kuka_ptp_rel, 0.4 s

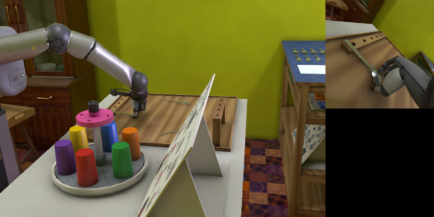R joints 107 -22 16 58 -139 50 85, 476 179 806, -16 1 -99, -9 100 3, 9, tips 14 23 91, 15 53 92, 5 37 57, -8 35 51. Torso joints 725. Base. Camera 897 -1037 1336, -23 90 -37, 97 23 -4

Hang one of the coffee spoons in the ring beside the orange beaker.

PTP_REL {A1 14.79, A2 7.85, A3 5.77, A4 23.03, A5 7.14, A6 -16.42, A7 -8.94}
GRIP(6.6)
